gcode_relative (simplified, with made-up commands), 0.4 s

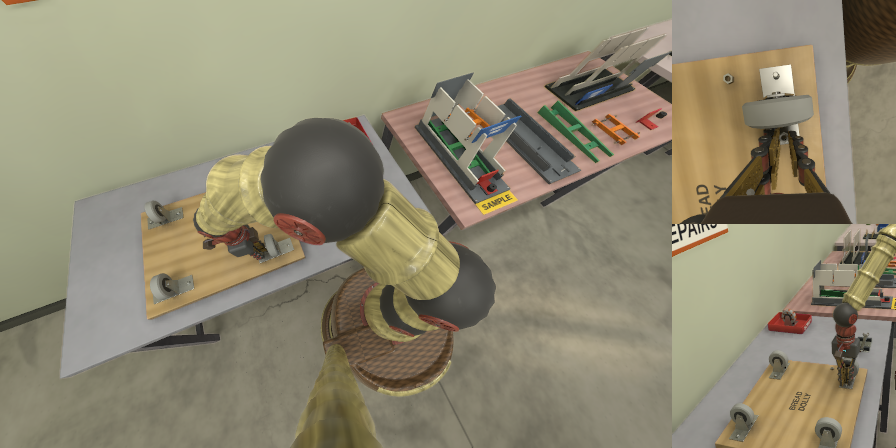R 338 357 56, 1 -8 -100, -100 -2 -1, 13. Camera 33 176 800, 41 -13 -91, -29 -96 0

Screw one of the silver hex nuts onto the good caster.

G91 G1 X0.4 Y0.4 Z6.4 A-0.1 B-0.3 C-1.8 S0.0
